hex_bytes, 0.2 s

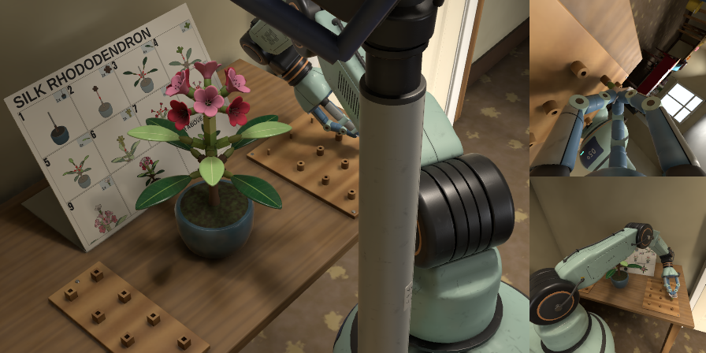R 182 952 1217, 72 62 -32, 56 -79 -25, 0, tips 0 -11 146, 6 3 146, -6 4 146. Base. Camera 1016, 0 66 75, 100 0 0

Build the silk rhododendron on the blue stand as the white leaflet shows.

8008247E5800800800FFA800800800800800800800800800800800800
